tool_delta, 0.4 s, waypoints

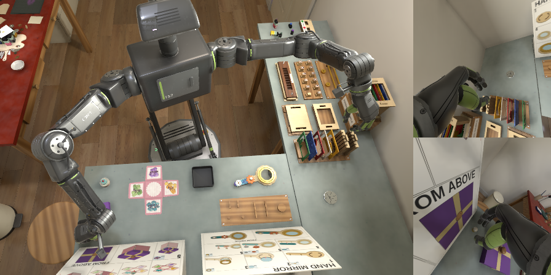R -438 1107 90, 0 100 1, -98 0 -22, 27, tips 15 25 124, 24 68 126, 6 68 125, -10 40 66, -21 39 59. L 518 803 442, 0 100 0, -63 0 78, 20, tips 15 -29 125, 24 -65 125, 6 -64 125, -10 -40 66, -22 -39 59. Base. Camera 1940, 1 90 43, 100 -1 0

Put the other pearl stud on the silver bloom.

R501503518500500500501t500500500i500500500r500500500l500500500 L500500500500500500499t500500500i501500500m500500500r500500500l500500500 B500500500
